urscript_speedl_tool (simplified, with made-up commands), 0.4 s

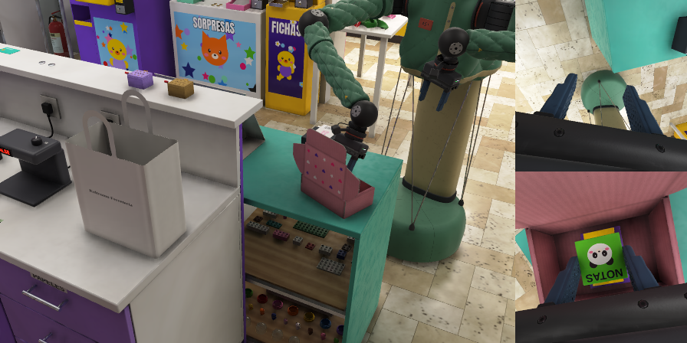R 267 895 1438, -37 89 -29, -62 0 78, 54. L 560 679 1519, -11 98 14, -61 -18 77, 60. Base. Camera 996, 0 53 85, 100 0 0

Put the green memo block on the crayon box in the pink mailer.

right: speedl(in_tool([-0.050, -0.003, 0.099, 0.01, -0.01, 0.02]), a=5)
right: rq_move(91)
left: speedl(in_tool([0.000, 0.001, 0.000, 0.00, 0.00, 0.00]), a=5)
left: rq_move(116)
set_base([0.000, 0.000, 0.000])
